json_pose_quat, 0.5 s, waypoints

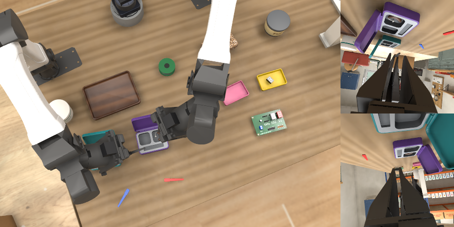R 416 -203 953, 13 75 -65, -99 15 -2, 8. L 419 -89 966, -7 -75 -66, 100 -9 0, 22. Camera 570 -152 1817, -22 12 -97, 47 88 0
{"right": {"position": [0.416, -0.203, 0.953], "rotation": [0.323, -0.593, 0.688, 0.266], "gripper": 0.008}, "left": {"position": [0.419, -0.089, 0.966], "rotation": [0.278, 0.671, 0.616, -0.306], "gripper": 0.022}}

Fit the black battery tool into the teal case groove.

{"right": {"position": [0.394, -0.286, 0.929], "rotation": [0.319, -0.537, 0.747, 0.225], "gripper": 0.005}, "left": {"position": [0.379, -0.044, 1.008], "rotation": [0.285, 0.669, 0.614, -0.307], "gripper": 0.074}}
